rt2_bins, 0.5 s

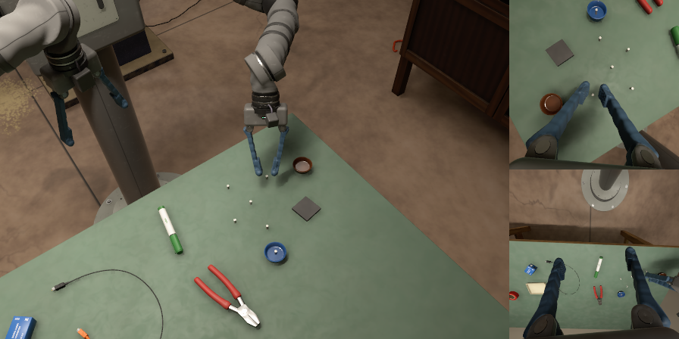R 399 -115 1105, 0 0 -100, -19 98 0, 124. L 602 181 901, 38 -29 -88, -62 -79 0, 20. Camera 1160 -229 1816, -50 34 -80, 60 80 -4

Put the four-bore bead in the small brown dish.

0 128 128 128 128 128 128 0 128 128 119 128 128 128 214
